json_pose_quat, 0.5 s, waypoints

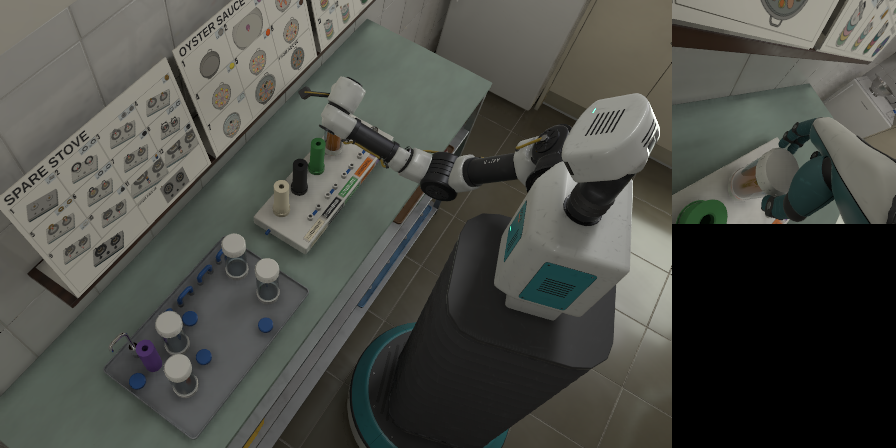R 527 -412 192, -1 0 -100, 23 -97 0, 63, tips 16 7 124, 24 86 126, 6 86 125, -10 40 65, -21 39 59. Base. Camera 316 686 1485, 8 -51 -86, -96 -27 8
{"arm": {"position": [0.527, -0.412, 0.192], "rotation": [0.002, -0.993, -0.117, 0.002], "gripper": 0.063, "thumb": [0.016, 0.007, 0.124], "index": [0.024, 0.086, 0.126], "middle": [0.006, 0.086, 0.125], "ring": [-0.010, 0.040, 0.065], "little": [-0.021, 0.039, 0.059]}, "base": [0.000, 0.000, 0.000]}

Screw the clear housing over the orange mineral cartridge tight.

{"arm": {"rotation": [0.001, -0.810, -0.586, 0.000], "index": [0.024, 0.086, 0.125], "middle": [0.006, 0.085, 0.125], "ring": [-0.010, 0.040, 0.066], "little": [-0.021, 0.039, 0.060]}, "base": [-0.001, 0.000, 0.000]}
